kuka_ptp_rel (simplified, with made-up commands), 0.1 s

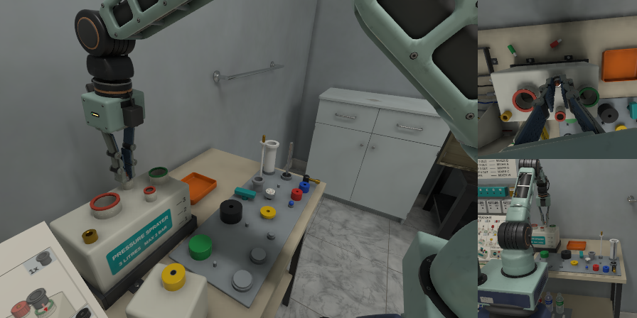R joints -2 44 6 68 -4 61 -3, 672 58 948, 12 2 -99, 18 -98 0, 13. Torso joints 313. Base. Camera 224 315 1232, 44 -76 -47, -86 -51 3

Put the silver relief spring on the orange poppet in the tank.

GRIP(10.0)
